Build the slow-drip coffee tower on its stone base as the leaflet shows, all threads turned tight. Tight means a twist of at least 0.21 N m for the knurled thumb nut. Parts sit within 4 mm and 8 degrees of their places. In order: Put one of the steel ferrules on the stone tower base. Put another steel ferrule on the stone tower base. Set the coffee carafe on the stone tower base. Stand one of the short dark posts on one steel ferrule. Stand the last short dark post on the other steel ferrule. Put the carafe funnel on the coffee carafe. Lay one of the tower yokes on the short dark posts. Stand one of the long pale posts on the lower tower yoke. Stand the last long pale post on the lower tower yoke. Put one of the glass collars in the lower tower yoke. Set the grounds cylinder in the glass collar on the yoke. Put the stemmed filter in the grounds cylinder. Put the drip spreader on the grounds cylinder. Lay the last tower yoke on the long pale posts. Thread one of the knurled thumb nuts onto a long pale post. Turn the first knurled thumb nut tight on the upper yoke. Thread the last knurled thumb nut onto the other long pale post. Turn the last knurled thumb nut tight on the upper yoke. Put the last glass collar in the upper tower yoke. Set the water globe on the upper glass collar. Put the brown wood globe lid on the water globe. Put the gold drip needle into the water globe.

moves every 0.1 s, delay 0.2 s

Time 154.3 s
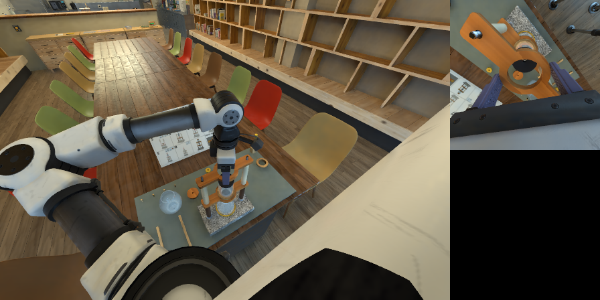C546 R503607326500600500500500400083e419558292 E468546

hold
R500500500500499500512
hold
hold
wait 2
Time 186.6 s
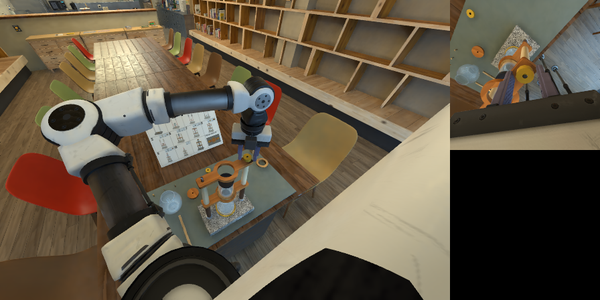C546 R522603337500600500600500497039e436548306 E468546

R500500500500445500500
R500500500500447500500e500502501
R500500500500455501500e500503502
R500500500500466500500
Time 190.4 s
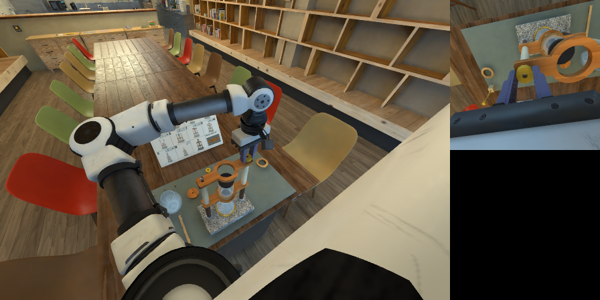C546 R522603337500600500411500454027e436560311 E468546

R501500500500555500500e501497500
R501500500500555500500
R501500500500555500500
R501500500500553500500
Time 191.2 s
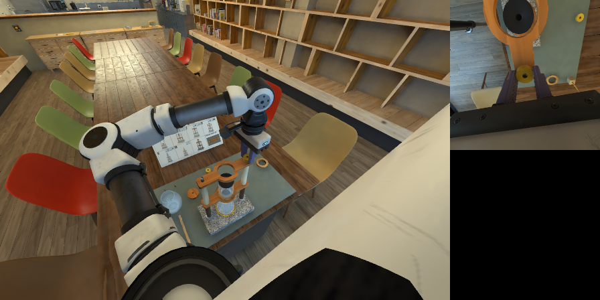C546 R522604337500600500448500585027e436566313 E468546

R501500500500501500490
hold
hold
hold
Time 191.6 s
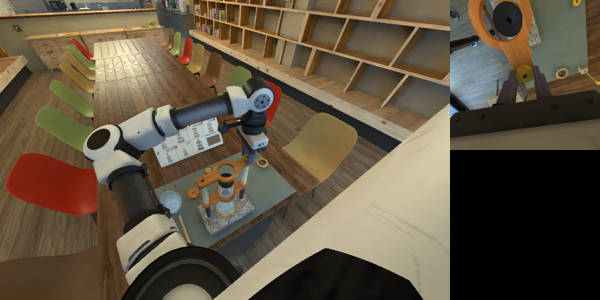C546 R522604337500600500463500593027e437567313 E468546

hold
hold
hold
R501500500500500500512
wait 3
R500500500
hold
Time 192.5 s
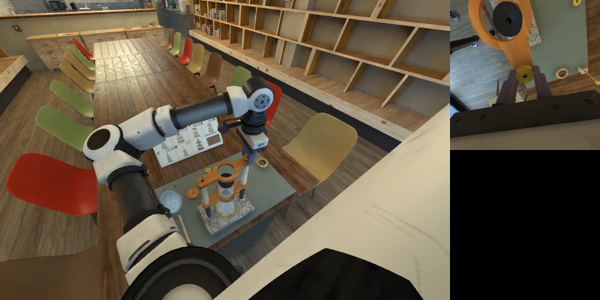C546 R522604337500600500464500593035e437567313 E468546

R499500500500492500500
R500500500500479500500
R500500500500465500500
R500500500500454500500
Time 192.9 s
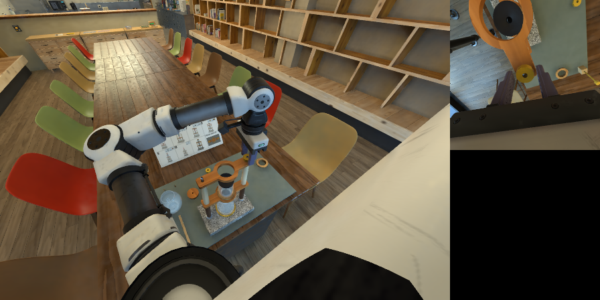C546 R522604337500600500460500592039e437567313 E468546

R500500500500448500500
R500500500500446500500
R500500500500445500500
R499500500500445500500
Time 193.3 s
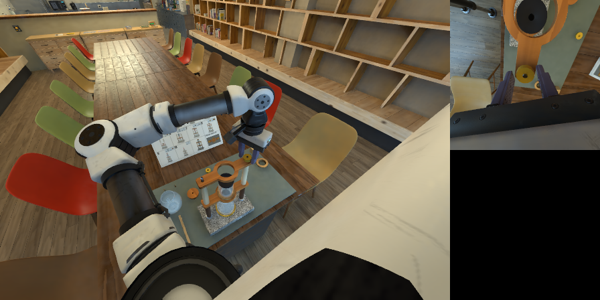C546 R522604337500600500416500554039e436562312 E468546

R499500500500445500500
R500500500500445500500
R500500500500445500500
R500499500500445500500e501484494
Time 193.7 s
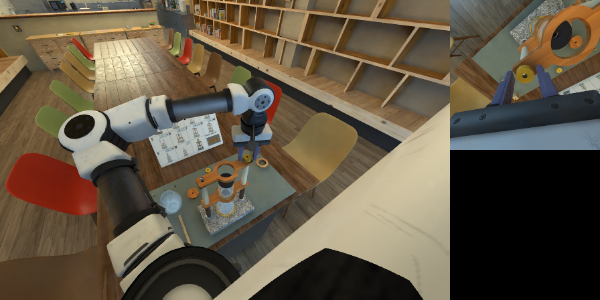C546 R522604337500600500402500480039e436554309 E468546

R500500500500445500500e500494497
R500500500500446500500e500501500
R500500500500446500500e499504501
R500499500500445500500
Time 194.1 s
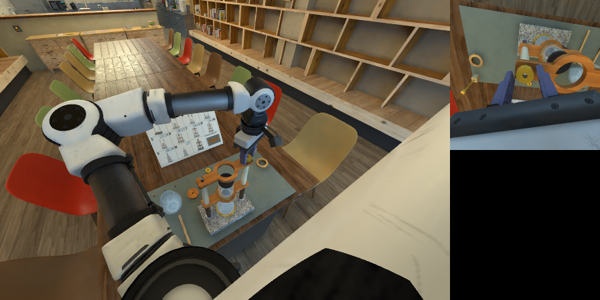C546 R522604337500600500445500417039e436548307 E468546

R500500500501445500500e499501500
R500500500501445500500
R500501500500445500500e499504501
R499500500500445500500e500500500
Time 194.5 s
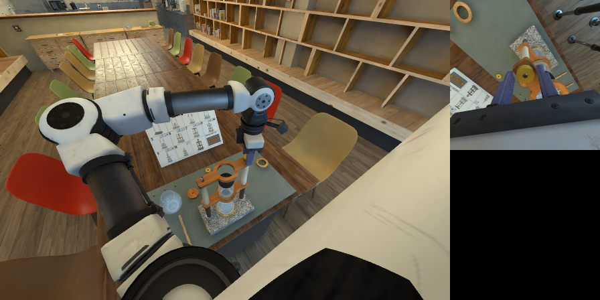C546 R522603337500600500518500402039e436548307 E468546

R501500500500446500500e498506502
R500500500500445500500e500500500
R500500500500445500500e500500500
R500500500500445500500e500500500
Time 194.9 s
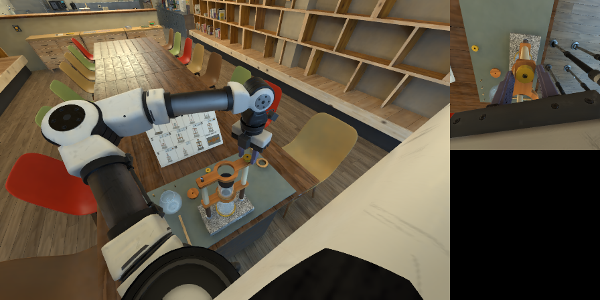C546 R522604337500600500582500442039e436549307 E468546

R500500500500451500500
R500500500500460500500e501495498
R500499500500473500500e500500500
hold
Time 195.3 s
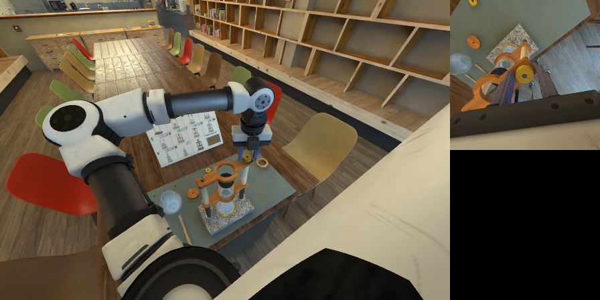C546 R522604337501600500599499514039e436548306 E468546

R500500500500497500500
hold
R500500500500500500480
hold
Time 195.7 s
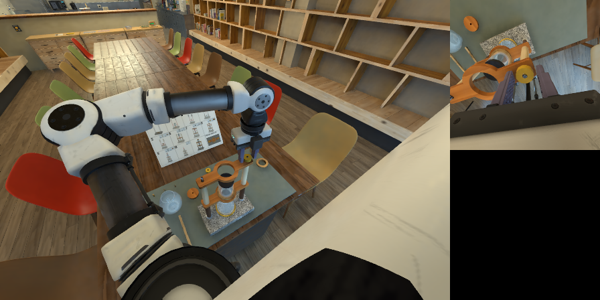C546 R522603337501600500593500537039e436548306 E468546

hold
hold
hold
hold
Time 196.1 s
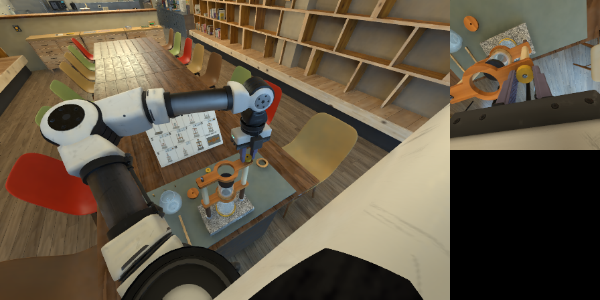C546 R522604337501600500593500537027e436548306 E468546

R500500500500508500500
R500500500500520500500
R500500500500535500500
R500500500500546500500
R500500500500552500500e500521508
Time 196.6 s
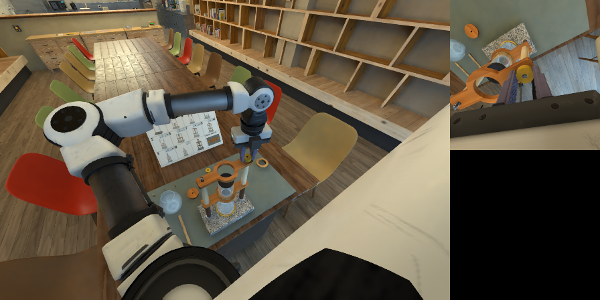C546 R522604337501600500598500520027e436549307 E468546

R501500500500554500500
R501500500500555500500
R500500500500555500500e500512504
R500500500500554500500e500503501
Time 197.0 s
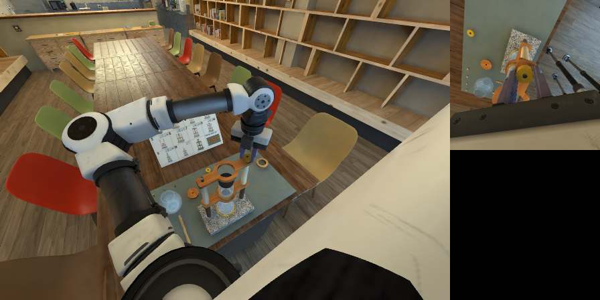C546 R522603337500600500586500449027e436557310 E468546

R500500500500554500500
R501500500500555500500e500503501
R501500500500555500500e501498500
R501500500500555500500
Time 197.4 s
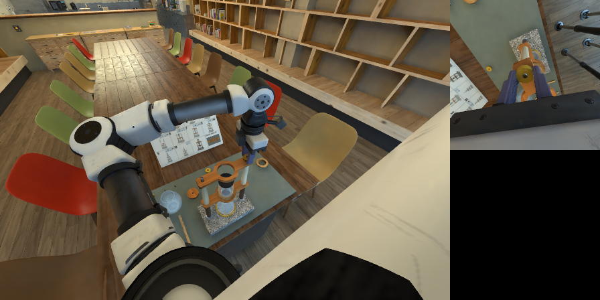C546 R522604337500600500526500404027e436560311 E468546

R500500500500555500500e499498499
R500500500500555500500e500497499
R500500500500554500500
R500500500499554500500e500497499
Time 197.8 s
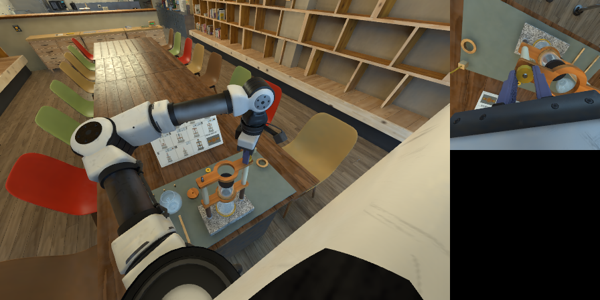C546 R522604337500600500451500413027e436561311 E468546

R501500500499555500500
R501500500500550500500
R500500500500540500500e500500500
R500500500500532500500e500490497
